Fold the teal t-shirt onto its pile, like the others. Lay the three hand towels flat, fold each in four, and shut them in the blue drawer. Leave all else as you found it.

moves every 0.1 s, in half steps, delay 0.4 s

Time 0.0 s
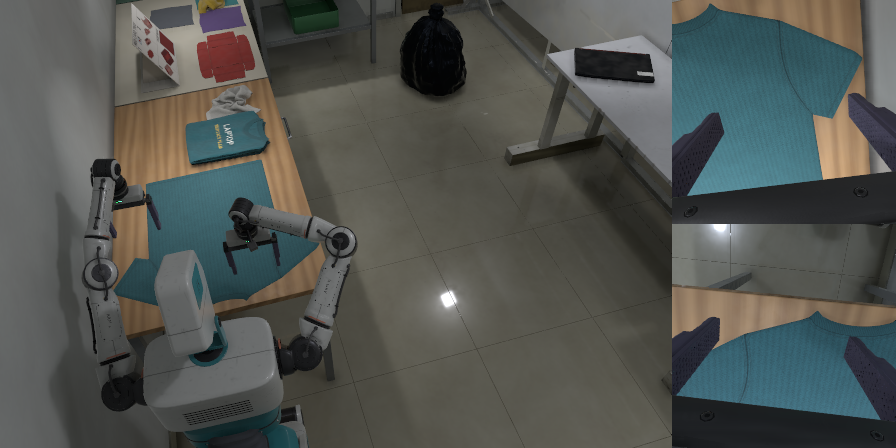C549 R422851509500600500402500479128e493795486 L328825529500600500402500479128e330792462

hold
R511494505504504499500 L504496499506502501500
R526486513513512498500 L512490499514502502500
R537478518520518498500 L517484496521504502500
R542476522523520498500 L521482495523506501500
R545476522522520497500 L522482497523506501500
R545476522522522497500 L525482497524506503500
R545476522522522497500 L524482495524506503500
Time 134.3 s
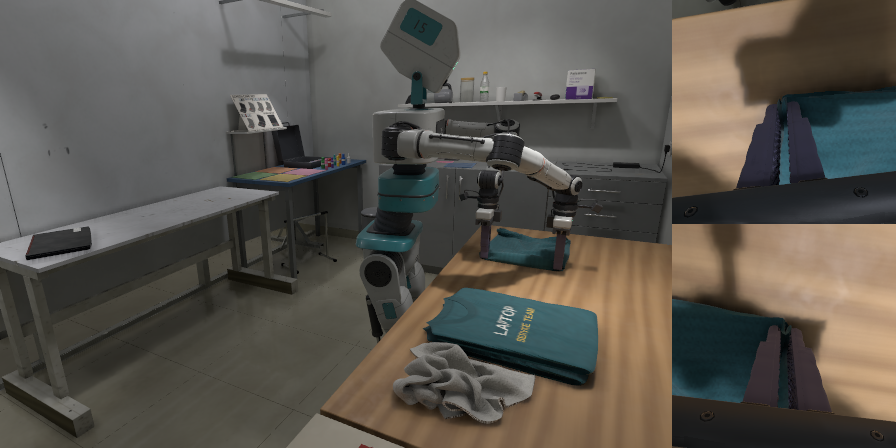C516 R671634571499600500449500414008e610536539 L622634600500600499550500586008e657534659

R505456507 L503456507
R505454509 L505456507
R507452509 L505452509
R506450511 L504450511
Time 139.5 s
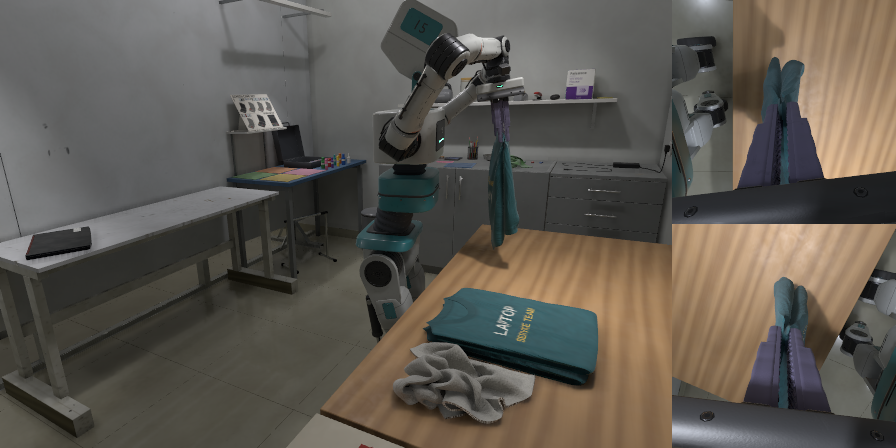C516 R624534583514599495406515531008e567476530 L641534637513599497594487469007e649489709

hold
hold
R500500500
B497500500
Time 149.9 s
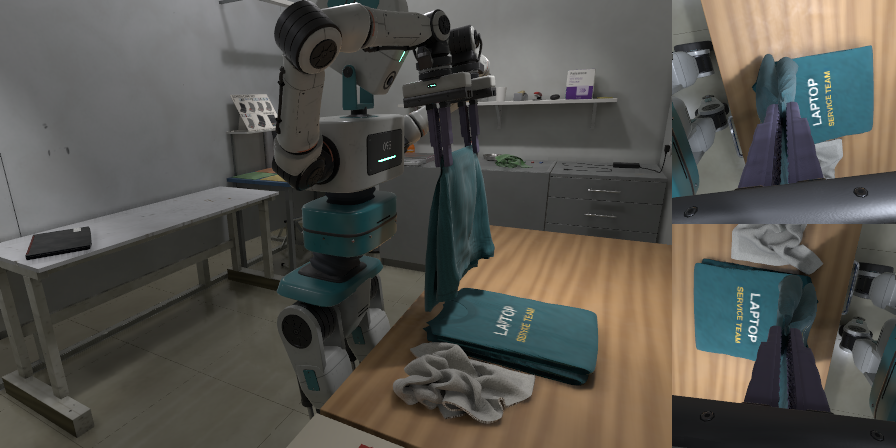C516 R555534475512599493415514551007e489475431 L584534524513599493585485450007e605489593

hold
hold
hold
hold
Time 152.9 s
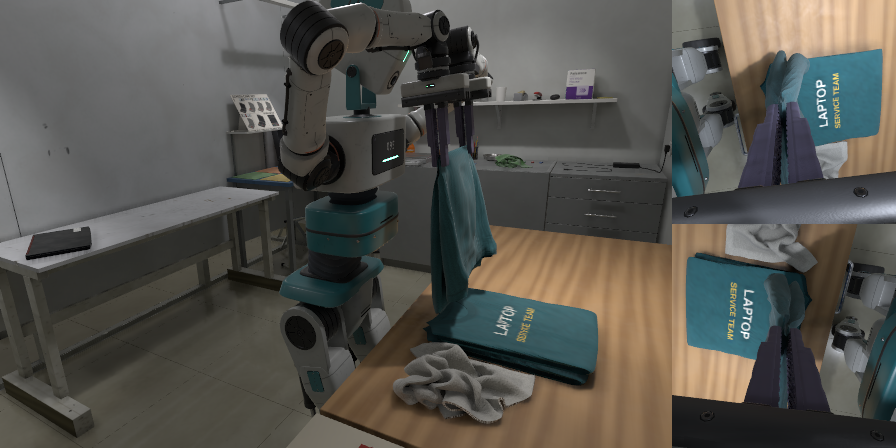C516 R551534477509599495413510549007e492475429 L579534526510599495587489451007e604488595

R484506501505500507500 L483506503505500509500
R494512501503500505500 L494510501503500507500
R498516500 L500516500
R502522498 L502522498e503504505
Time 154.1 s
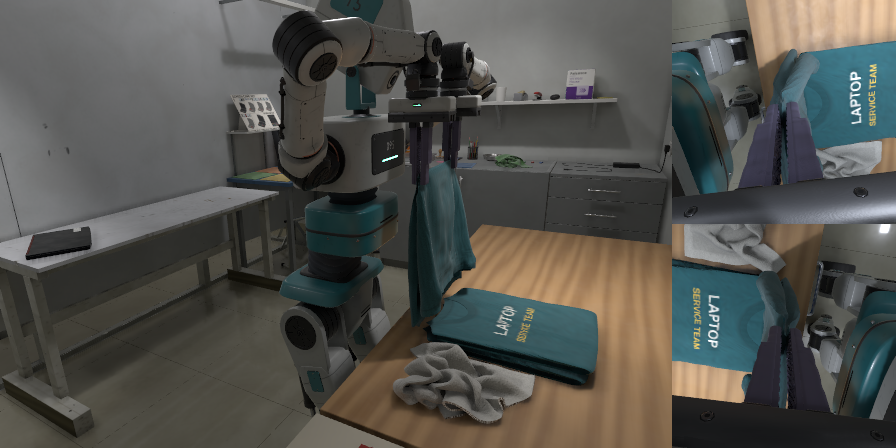C516 R543544477500600500413500550007e489479424 L571544527500600500587500450007e606491592

R536522480500500500500 L536522478
R534524479 L536524480
R534526479 L534526479e505512495
R536526480e518508501 L534528479
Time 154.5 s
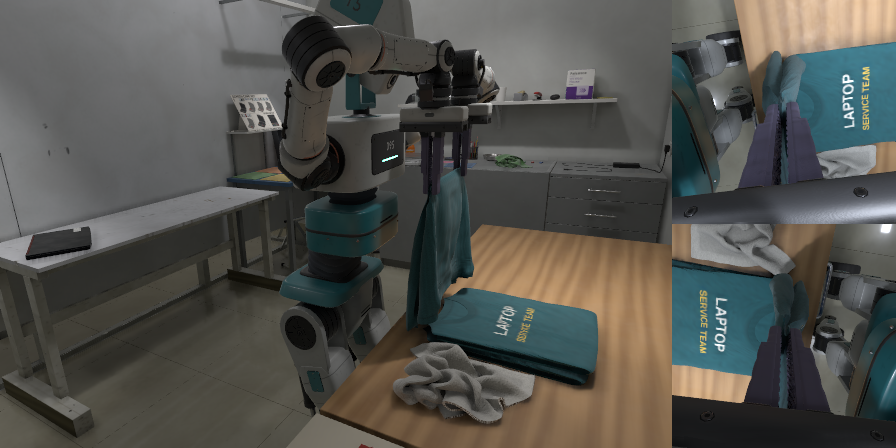C516 R549549474500600500413500550007e493481423 L577548523500600500587500450007e608494590

R536528480e520506501 L536528480
R536530478 L536530480
R538534478 L538532478
R538534478 L538534478
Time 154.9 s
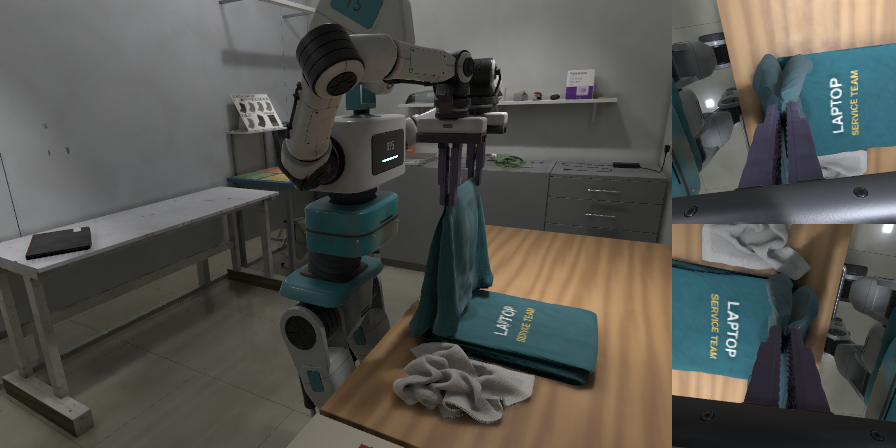C516 R558555469500600500413499550007e498485422 L586555518500600500587500450007e610499588

R538534478 L538536478
R536536478 L538538478
R536538478 L538538478
R540540476 L538538476
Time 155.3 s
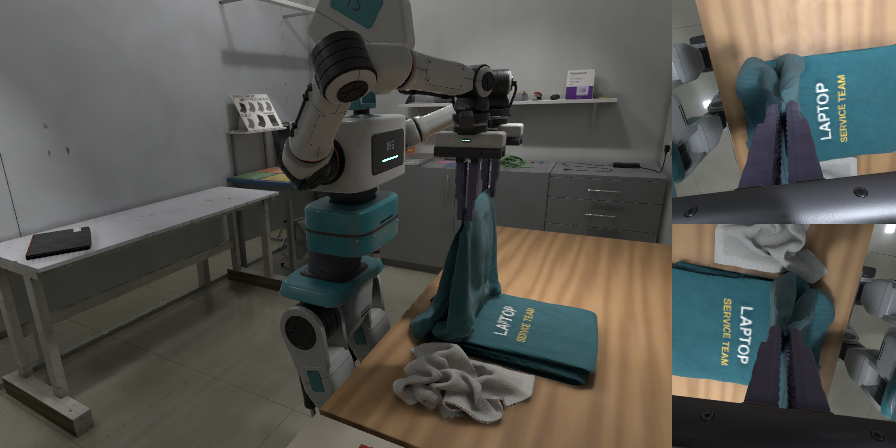C516 R565561464500600500413500550007e502487422 L593561514500600501587501450007e612502586

R540542476 L538542476
R540544476 L540544476e505520485
R536542478 L538540480e502514486
R522524488 L522526488
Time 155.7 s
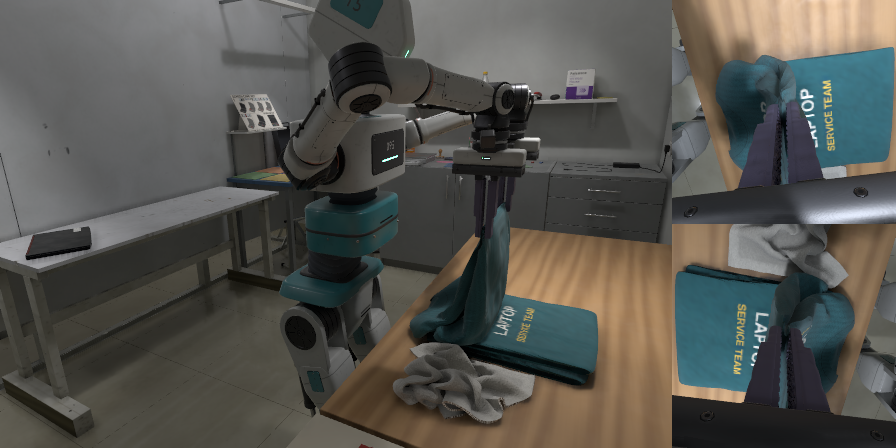C516 R573569460500600500413499550007e508491422 L602569509500600501587501450007e614507583

L507508495
R500498500
hold
hold
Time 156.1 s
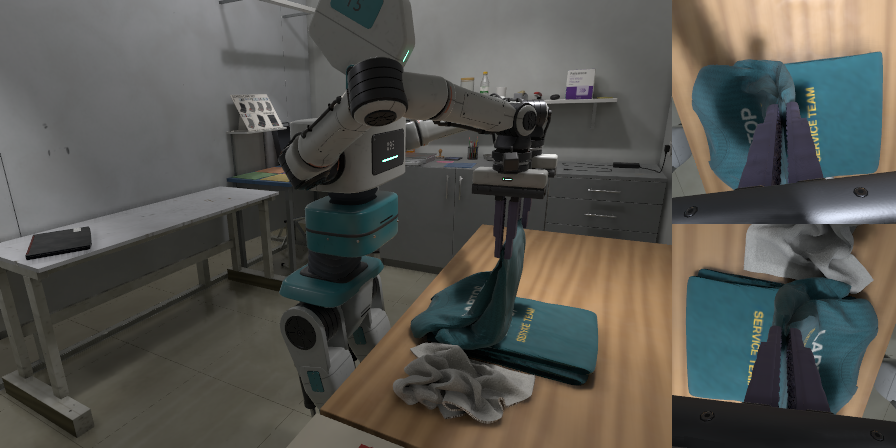C516 R581578455499600500413499550007e515496422 L610578504500600501587501450007e615512579

hold
hold
hold
hold
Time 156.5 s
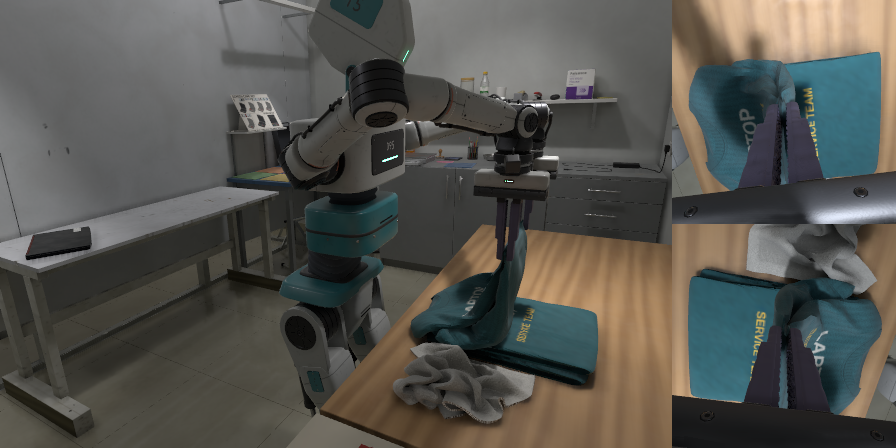C516 R582579455500600500413500550007e516497422 L610579504500600500587500450007e615512579

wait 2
R511514494 L511514494
R520528487 L520526489
R525534486 L525534486500500500500
R522530488 L523530486
R513518492 L513518492
hold
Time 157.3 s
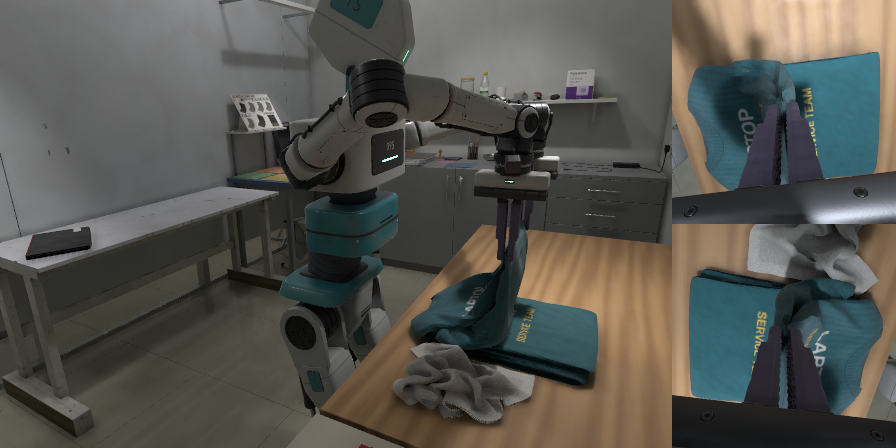C516 R582579454500600500413500550007e516497422 L611579504500600500587500450007e615513579

hold
hold
hold
hold
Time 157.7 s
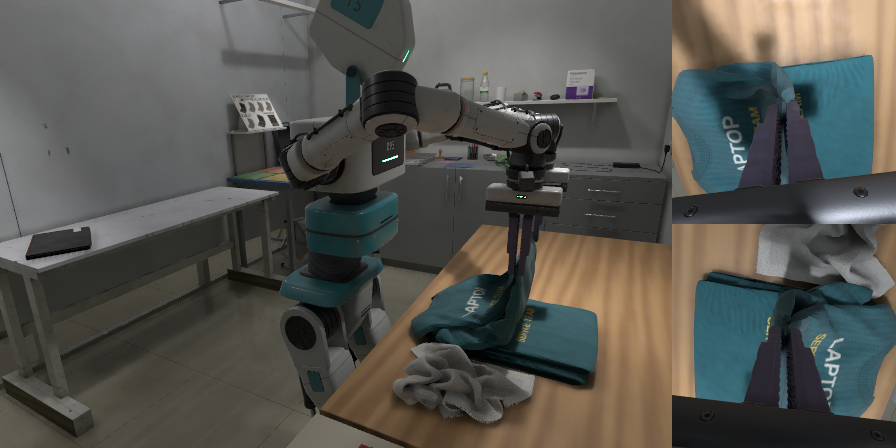C516 R587586451500600500413500550007e520501422 L616586501500600500587500450007e615516576

B506500500
B517500500
B525500500
B522500500
hold
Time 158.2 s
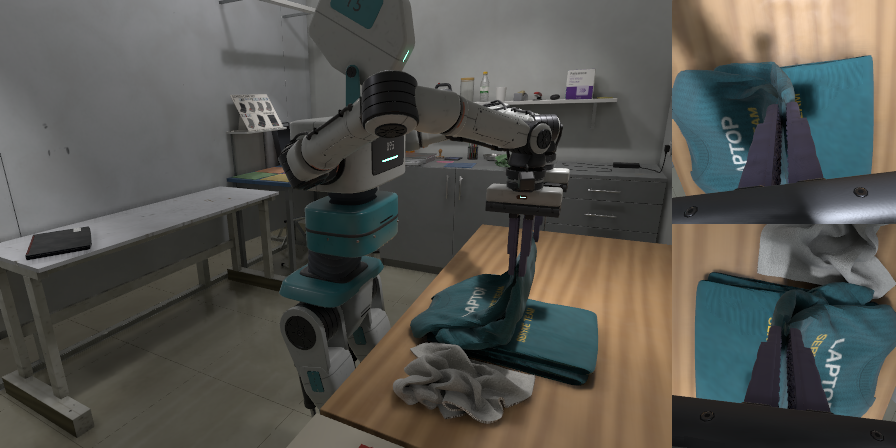C516 R587586451500600500413500550007e521501422 L616586501500600500587500450007e616516576

R495496503
hold
hold
hold
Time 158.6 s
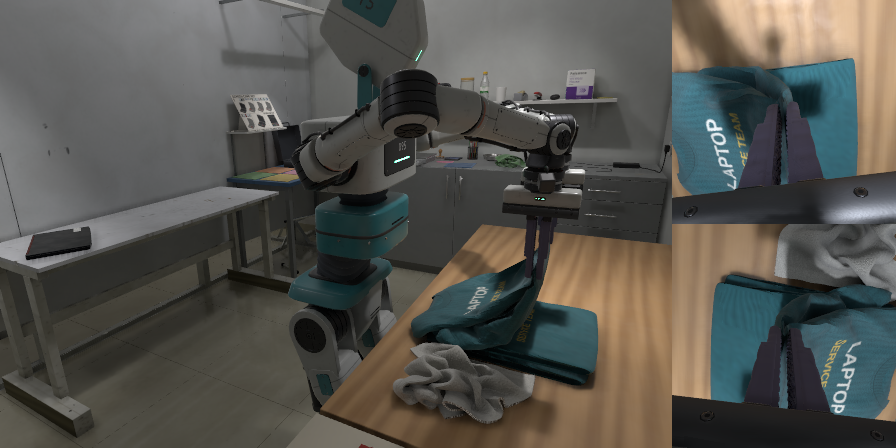C516 R595586447500600500413500550007e527501418 L624586497500600500587500450007e623516572

hold
hold
hold
R509518495 L509518495
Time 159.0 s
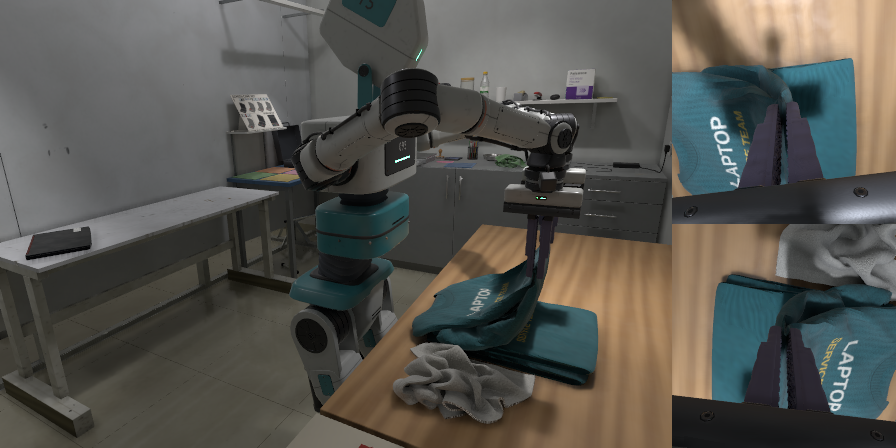C516 R594586447500600500413500550007e527501418 L623585497500600500587500450007e623516572

R518534489 L518534491
R522542488 L520542487
R522540488 L523540486
R521538485 L521540485
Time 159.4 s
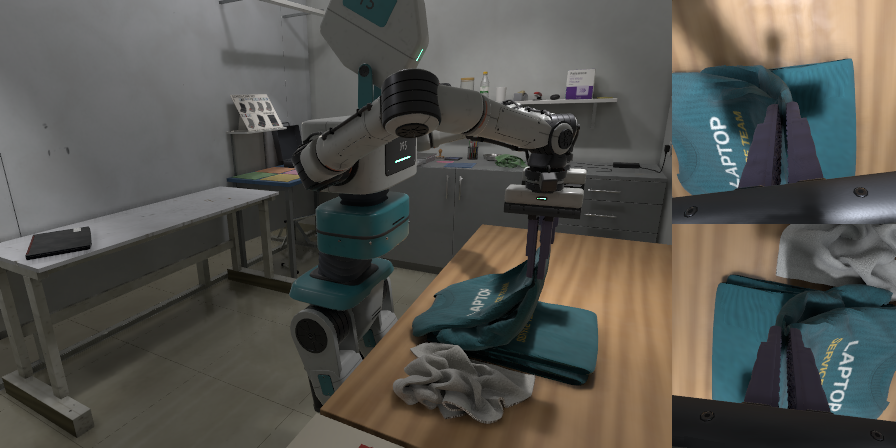C516 R595586447500600500413500550007e528501418 L623586497500600500587500450007e623517572

R523538486 L522538488
R525538486 L523538486
R525538486 L525538486
R525540486502500502500 L527540486502500502500
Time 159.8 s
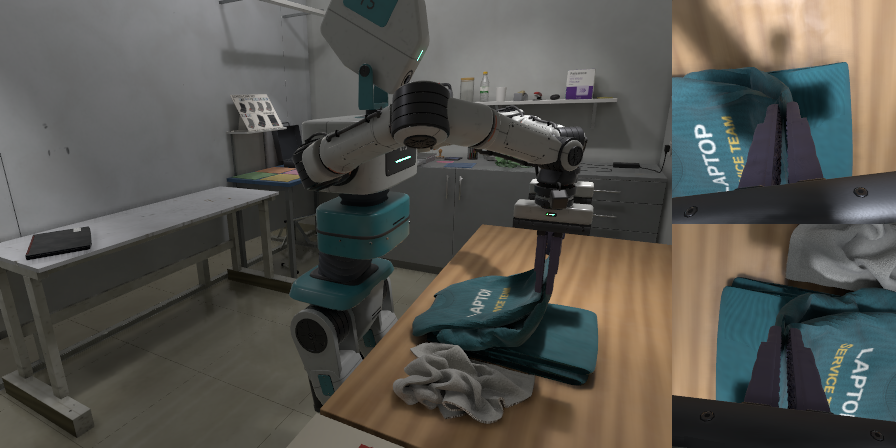C516 R599594445500600500413500550007e532506419 L627594494500600500587500450007e623521569

R525540484503500505500 L527540484503500505500
R527540484503500505500 L527540484503500507500
R529538485503500505500 L527538484503500507500e488518462
R527536484503500507500 L527536484503500505500
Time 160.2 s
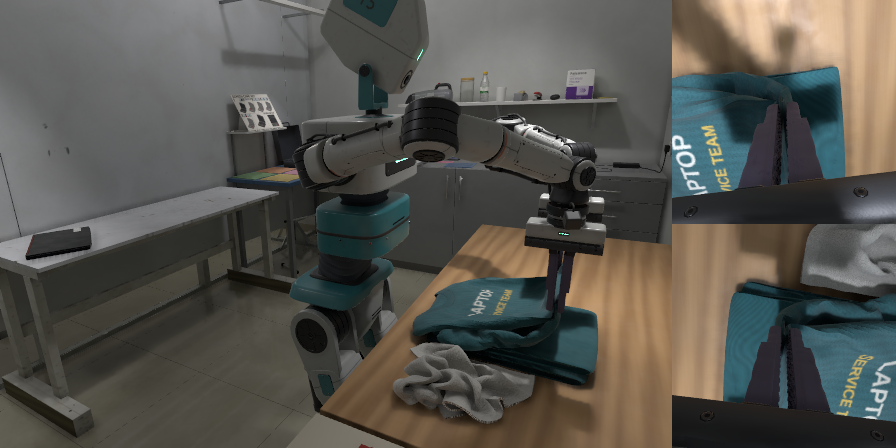C516 R604602442500600500413500550007e536511420 L633602491500600500587500450007e623526565

R525534486503500507500 L525534484503500505500
R520530489503500505500 L520532487503500507500
R518528489503500505500 L518528489503500505500
R516526490501500504500 L516524490503500505500
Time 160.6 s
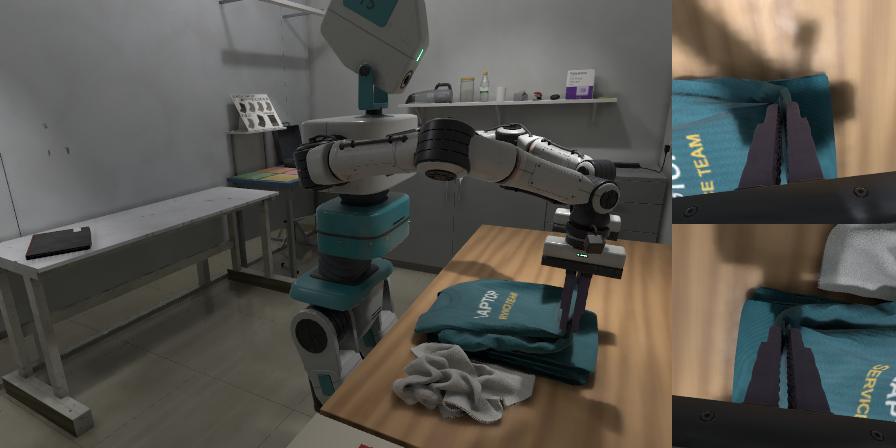C516 R610611438495600503414494550007e543520424 L638611488495600503586506450007e621532557

R513522492501500504500 L513520492
R507512495 L509512497
hold
L502500500500498500500
